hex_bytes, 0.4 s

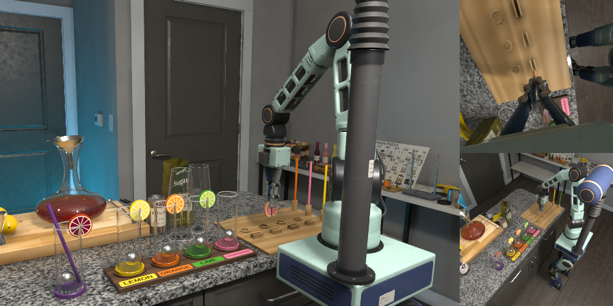R 144 353 1220, -1 100 1, 56 1 -83, 5. Base. Camera 1397, 0 16 99, 100 -2 0

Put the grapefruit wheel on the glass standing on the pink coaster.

4C9865508800800800FB2800800800
